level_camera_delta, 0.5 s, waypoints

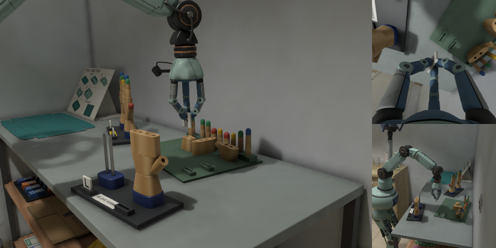R -1 175 889, 1 100 0, 82 -1 57, 4, tips 0 -12 147, 8 5 146, -8 5 147. Base. Camera 372, -1 22 97, 100 3 0

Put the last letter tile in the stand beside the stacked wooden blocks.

R417443388500487501496t500506497i496497498m504495497
